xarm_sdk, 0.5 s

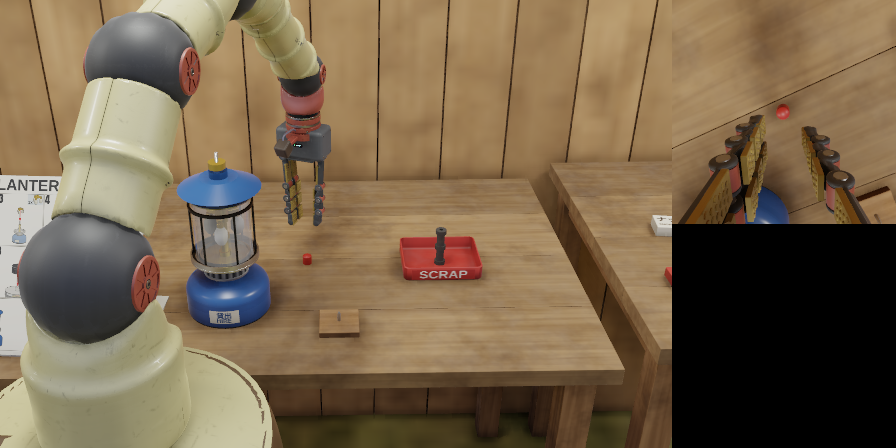R 746 -150 113, -1 0 -100, -34 -94 0, 33. Base. Camera -600 -268 825, 88 4 -48, 4 -100 -1
arm.set_servo_cartesian([745.9, -150.1, 113.4, 180.0, 0.4, -19.9])
arm.set_gripper_position(212)
base.move(0.0, 0.0, 0.0)

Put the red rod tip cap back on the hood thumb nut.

arm.set_servo_cartesian([746.8, -150.6, 63.2, 179.9, -0.2, -2.4])
